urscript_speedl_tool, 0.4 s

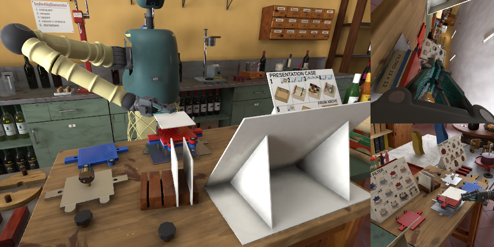R -63 268 825, 88 6 -48, 3 -100 -7, 3. Base. Camera 388, 0 36 93, 100 0 0

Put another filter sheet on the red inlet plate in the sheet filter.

speedl(in_tool([-0.003, -0.094, 0.002, 0.00, 0.00, 0.00]), a=5)
rq_move(199)
set_base([0.000, 0.000, 0.000])
